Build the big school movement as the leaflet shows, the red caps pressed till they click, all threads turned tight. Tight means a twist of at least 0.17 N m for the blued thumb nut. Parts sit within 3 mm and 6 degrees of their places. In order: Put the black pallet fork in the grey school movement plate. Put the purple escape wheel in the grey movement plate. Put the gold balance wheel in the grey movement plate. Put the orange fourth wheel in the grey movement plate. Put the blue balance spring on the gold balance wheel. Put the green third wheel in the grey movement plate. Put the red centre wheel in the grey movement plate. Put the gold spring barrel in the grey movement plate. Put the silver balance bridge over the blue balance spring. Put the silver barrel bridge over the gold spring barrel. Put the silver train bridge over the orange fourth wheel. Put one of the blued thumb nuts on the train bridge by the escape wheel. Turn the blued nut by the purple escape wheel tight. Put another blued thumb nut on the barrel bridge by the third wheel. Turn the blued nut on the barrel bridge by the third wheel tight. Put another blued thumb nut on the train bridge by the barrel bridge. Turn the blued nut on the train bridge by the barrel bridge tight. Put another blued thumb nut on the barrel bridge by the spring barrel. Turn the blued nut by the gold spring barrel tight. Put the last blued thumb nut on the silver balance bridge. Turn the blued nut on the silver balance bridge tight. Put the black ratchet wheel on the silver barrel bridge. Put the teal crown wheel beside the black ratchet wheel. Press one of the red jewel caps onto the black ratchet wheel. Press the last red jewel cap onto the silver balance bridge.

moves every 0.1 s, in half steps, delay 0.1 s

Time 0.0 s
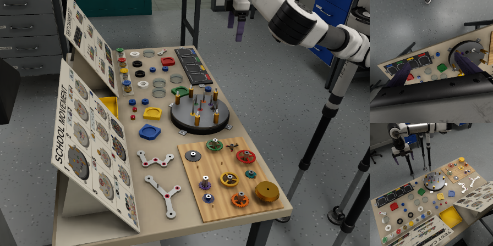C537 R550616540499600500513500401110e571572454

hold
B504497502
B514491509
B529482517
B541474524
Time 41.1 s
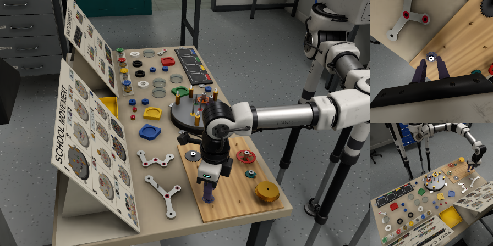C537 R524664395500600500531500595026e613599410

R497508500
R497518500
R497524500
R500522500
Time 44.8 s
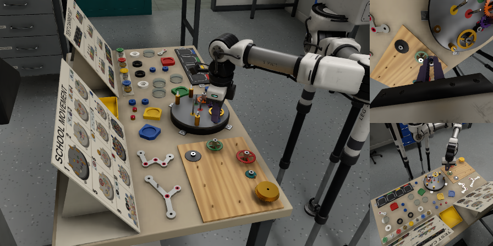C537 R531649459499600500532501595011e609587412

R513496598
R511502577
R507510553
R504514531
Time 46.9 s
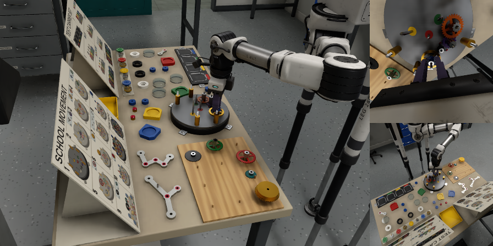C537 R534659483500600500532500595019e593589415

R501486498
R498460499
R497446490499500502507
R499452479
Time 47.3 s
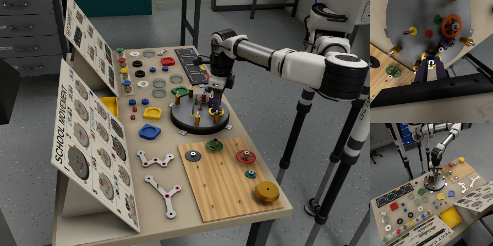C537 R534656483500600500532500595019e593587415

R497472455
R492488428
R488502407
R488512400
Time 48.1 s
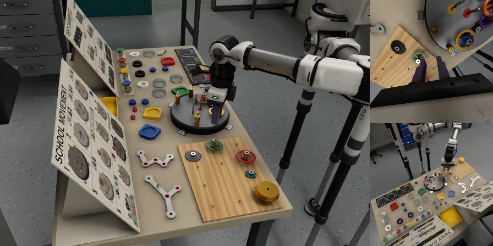C537 R532653455500600500532500595026e611589412

R495524454
R497512478
hold
hold
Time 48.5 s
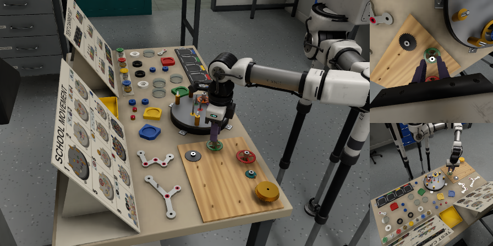C537 R531659445500600500532500595026e614593411

hold
R503508502
R503516502
R503526502
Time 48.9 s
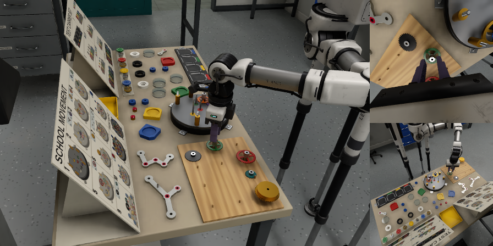C537 R531660445500600500532500595026e614593411

R500526503
R500522503
R500514500
R500510500
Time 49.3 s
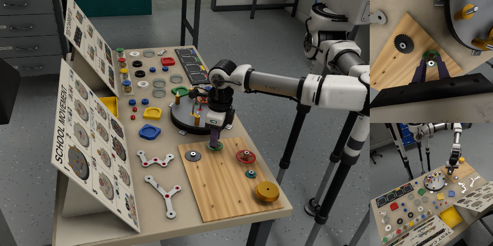C537 R531664445500600500532500595026e614595411

R500508500
hold
hold
hold
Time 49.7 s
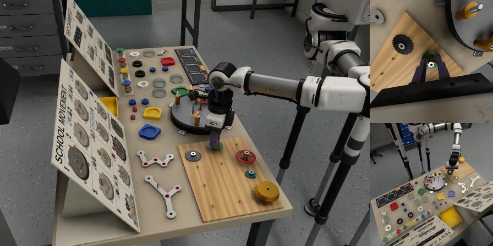C537 R531666445500600500532500595026e614596411

R500500500500500500473
hold
hold
hold
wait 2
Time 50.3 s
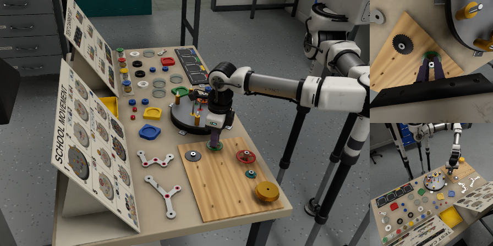C537 R531666445500600500532500595013e614596411

R500494500
R500484500
R500470500
R500460500
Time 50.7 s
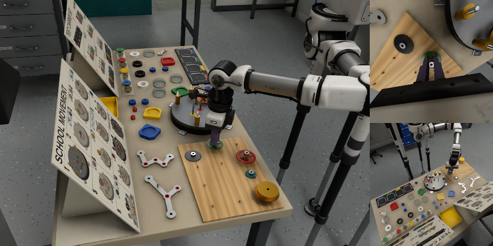C537 R531664445500600500532500595012e614595411

R498464499
R498480499
hold
hold
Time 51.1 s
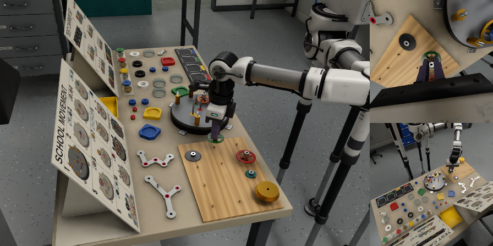C537 R531658445500600500532500595012e614592411

R495482526
R487462553
R481446577
R479442583
R477446589
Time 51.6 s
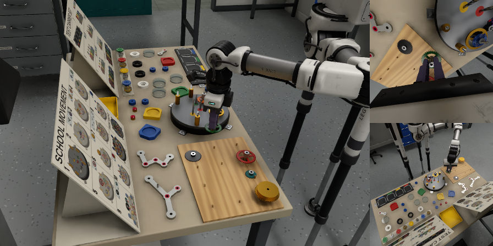C537 R529652454500600500532500595012e609588412

R478454591
R476468597
R475482605
R474496603
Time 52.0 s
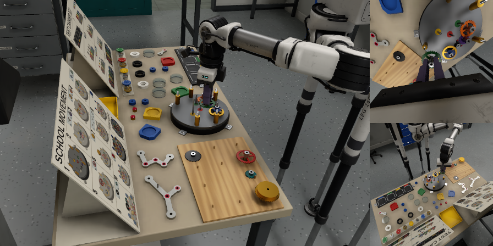C537 R523642475500600500532501595012e590581417

R476506600e411498537
R479518583
R484526566
R490530543
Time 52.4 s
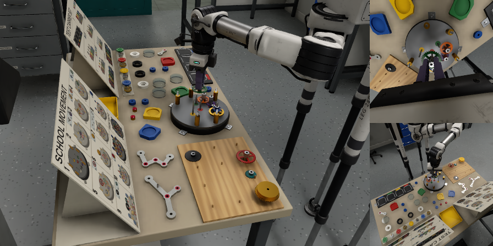C537 R519643492500600500532500595012e577580423

R495526526
R497522510
R499520504
R500522500
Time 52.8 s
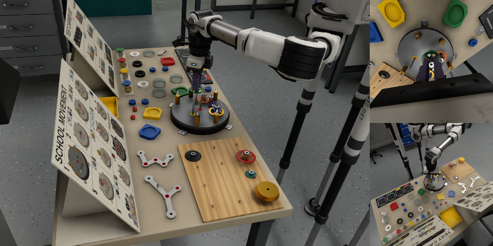C537 R517649498500600500532500595012e571582426

R500528500
R500530500
R500532500
R500532500
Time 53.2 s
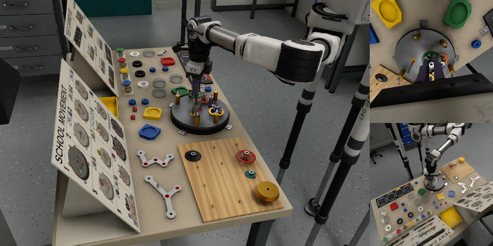C537 R517654498500600500532500595012e570585425

R500530500
R500522500
R499512502
R499506502
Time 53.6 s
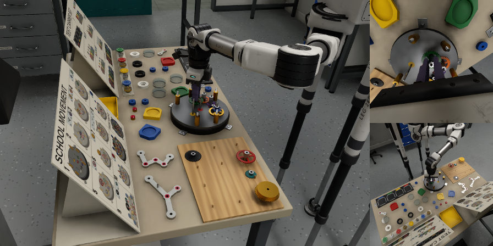C537 R517660498499600500532500595012e569587425

hold
hold
R499504502501500498510
R499504502501500498508
hold
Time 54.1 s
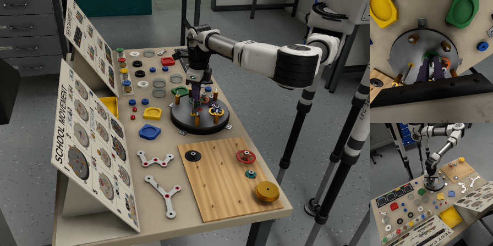C537 R517660498500600500532500595012e569588425

R499504502500500500500
hold
R500500500
R501484498
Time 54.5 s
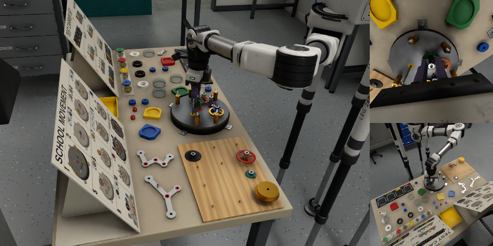C537 R517661498500600500532500595020e569588425

R501460498
R505450491500500500507
R513456477
R525470454
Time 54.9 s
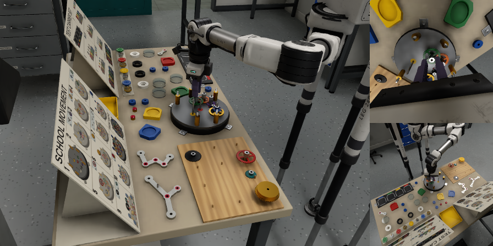C537 R518653497500600500532500595020e571585425

R536480430
R545484411
R552488403
R552492403e615508462
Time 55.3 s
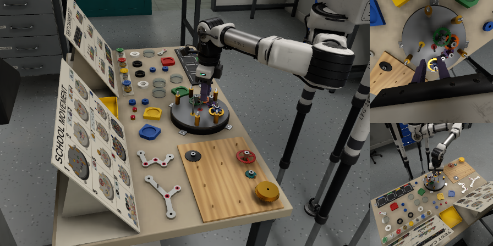C537 R526649483500600500532500595027e585583419

R553498402e613516471
R550506402
R552514403
R550524405500500500500
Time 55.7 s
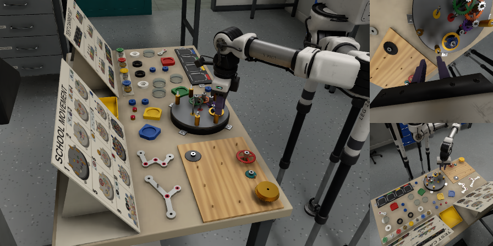C537 R536649463500600500532500595027e608585413

R550528405
R550530405
R549528407
R543526417
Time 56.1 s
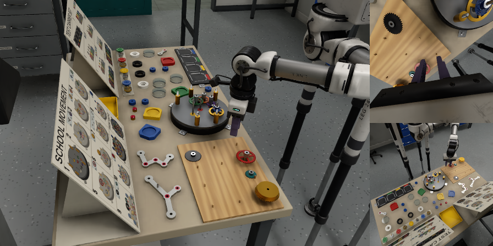C537 R548655442500600500532500595027e634590413

R536522434
R524514455
R511506479
hold
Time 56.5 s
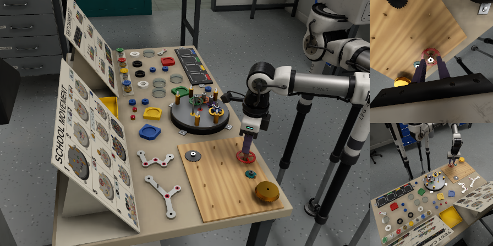C537 R554659433500600500532500595027e641592414

hold
hold
R500508500
R501518498
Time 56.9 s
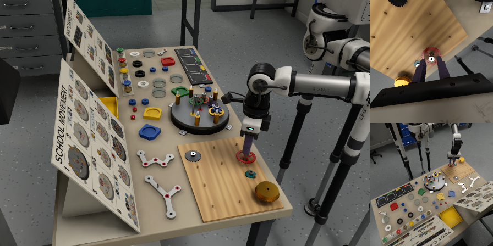C537 R554659432500600500532500595027e642592415

R501528498
R500530500
R499522502
R500512500
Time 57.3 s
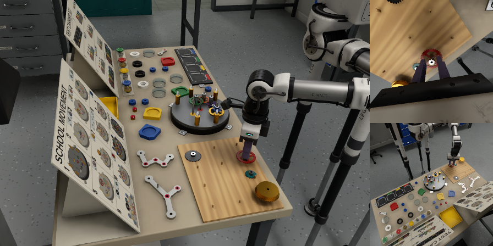C537 R554664432500600500532500595027e642594414

hold
hold
R500500500
R500500500500500500473
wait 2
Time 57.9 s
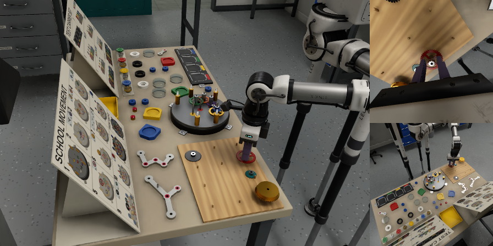C537 R554665432500600500532500595027e642595414

hold
hold
hold
R500494500
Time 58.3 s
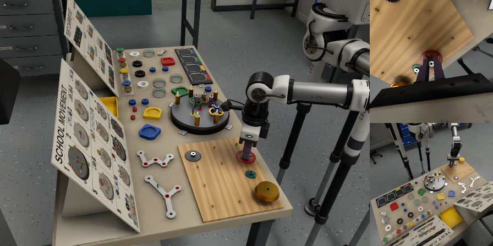C537 R554665432500600500532500595012e642595414

R500484500
R500472500
R500462500
R500464500
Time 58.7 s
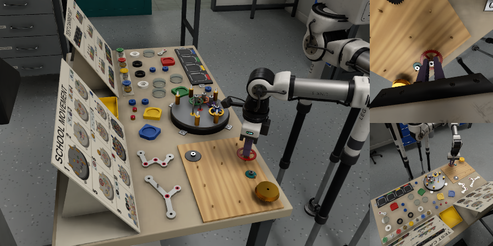C537 R554661432500600500532500595012e642594414

R500480500
R500494500
hold
hold
R486488525e482502494
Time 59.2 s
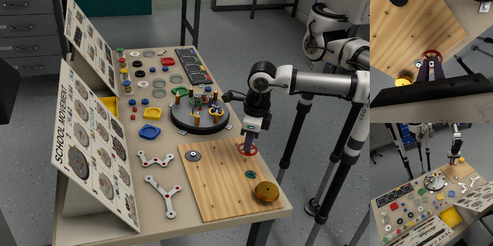C537 R554657432500600500532500595012e642591415

R473476552
R460466575
R454462583
R450460588
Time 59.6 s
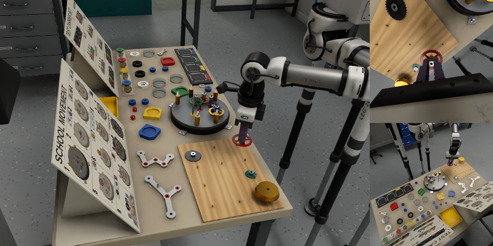C537 R549653441500600500532500595012e635590413

R452460589
R452462589
R452466589
R451478591
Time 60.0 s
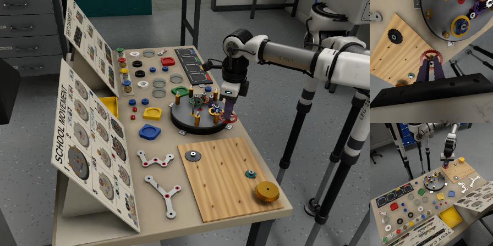C537 R539646458500600500532500595012e617584412

R449492592
R449504592500500500500
R450510588
R460514572
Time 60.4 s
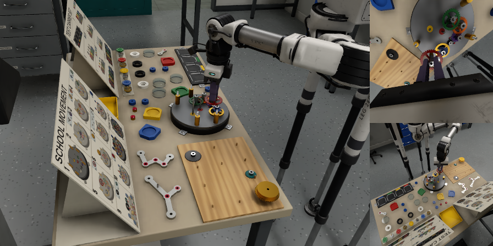C537 R529643476500600500532500595012e596580416

R469514557
R481516538
R487518523
R495518509
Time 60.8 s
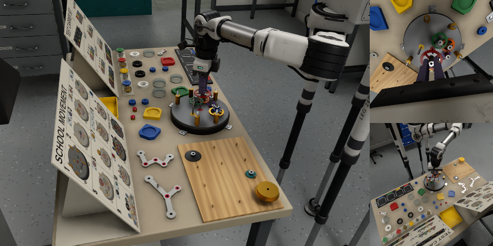C537 R521647489500600500532500595012e580580421

R499518502
R500522500
R500528500
R499532502
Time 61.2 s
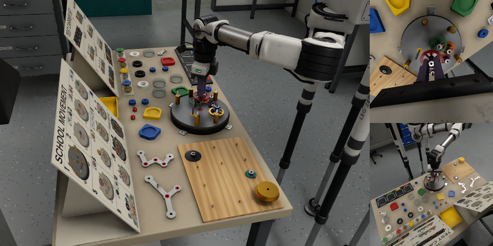C537 R521650490500600500532500595012e579581421

R499532502
R500532500
R500530500
R500522500
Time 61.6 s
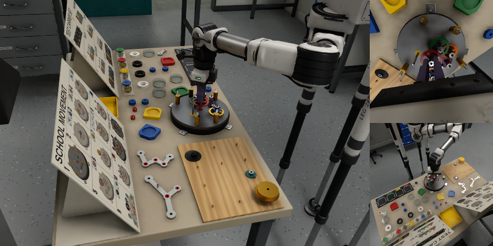C537 R521657490500600500532500595012e578585421

R499512502
hold
hold
R500502500500500500510
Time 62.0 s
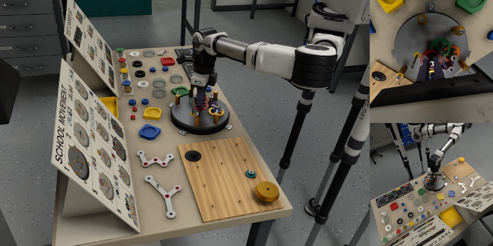C537 R521659490500600500532500595012e578585421

R500502500500500500508
hold
hold
hold
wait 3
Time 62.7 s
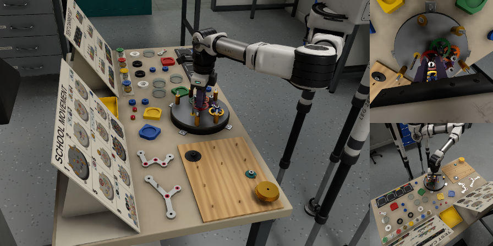C537 R521660490500600500532500595020e578585421

R500484500
R498454499
R501434496500500500540
R504436488500500500540
R513458470500498500540
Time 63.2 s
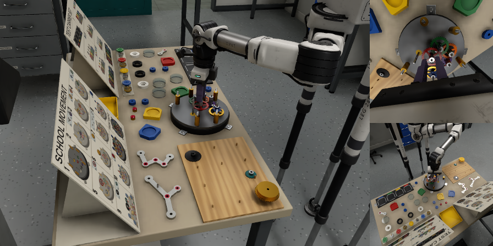C537 R521652489499600500532500595020e579582421

R525480441500498500540
R536496417501498498528e588512464
R544504400e604520464
R547510393500498500500
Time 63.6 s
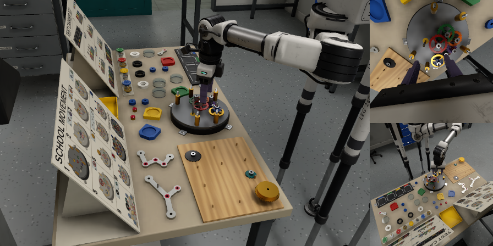C537 R527647477500600500531500595065e597581415

R549512391500496500500
R549514391
R547516390500496500500
R547518390
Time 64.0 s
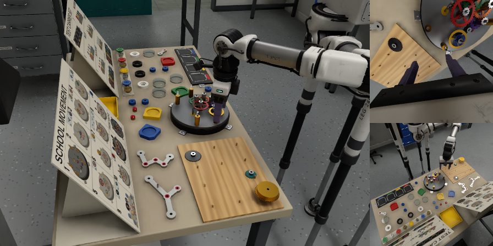C537 R536649458500600501529499596069e614584412

R547518393498496499500
R547516393498496499500
R546518391
R547518390499496502500
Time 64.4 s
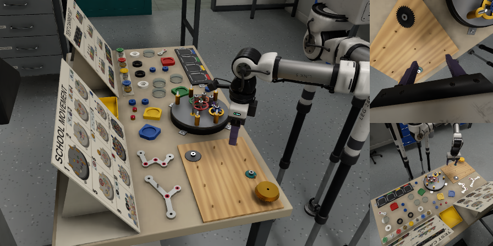C537 R547652433500600500526500596069e637588414

R547518390
R546516391498496499500
R546518394e543522510
R542518403500498500500e535520510
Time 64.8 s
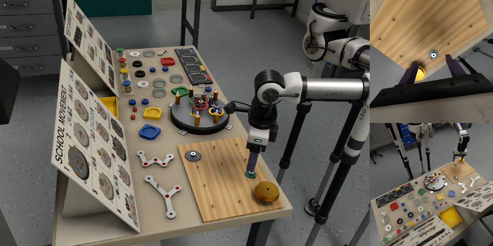C537 R555656414500600500525500597069e646591416

R534514420499498502500e527516508
R523508447
hold
R502502494
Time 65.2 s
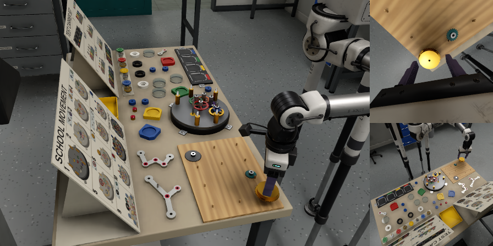C537 R563658398500600500523500597069e651594418

R500500500
hold
R500500500
R498508499
R497518498
